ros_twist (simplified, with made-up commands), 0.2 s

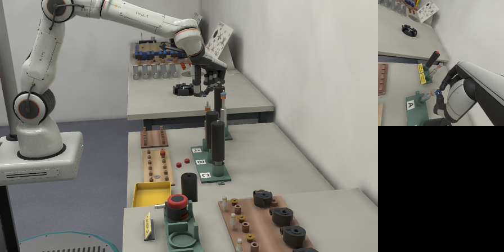R 671 50 238, 2 1 -100, 68 73 2, 4, tips 24 47 155, 26 82 157, 9 64 89, -15 61 79, -31 60 72. Base. Camera 425 -1483 701, 11 93 -35, 99 -13 -3

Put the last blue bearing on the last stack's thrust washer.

twist: {linear: {x: 0.050, y: 0.059, z: -0.048}, angular: {x: 0.00, y: 0.00, z: 0.08}}
gripper: {position: 0.000}
thumb: {thumb_x: 0.000, thumb_y: 0.000, thumb_z: 0.000}
index: {index_x: 0.000, index_y: 0.000, index_z: 0.000}
middle: {middle_x: 0.000, middle_y: 0.000, middle_z: 0.000}
ring: {ring_x: 0.000, ring_y: 0.000, ring_z: 0.000}
little: {little_x: 0.000, little_y: 0.000, little_z: 0.000}
cmd_vel: {linear: {x: 0.000, y: 0.000}, angular: {z: 0.00}}
